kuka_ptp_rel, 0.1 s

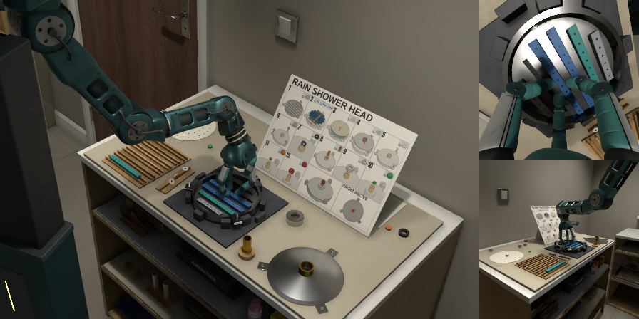R joints 33 23 64 -33 -72 -129, 399 -285 49, -20 7 -98, -13 99 10, 20, tips 0 -17 151, 18 10 153, -14 8 152. Torso joints 797. Base. Camera -820 -784 1171, 74 29 -61, 39 -92 3

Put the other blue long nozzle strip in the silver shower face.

PTP_REL {A1 -0.01, A2 -0.01, A3 0.13, A4 0.02, A5 -0.11, A6 -0.06}
GRIP(29.4)
SET_middle({middle_x -0.7, middle_y 1.0, middle_z 0.1})
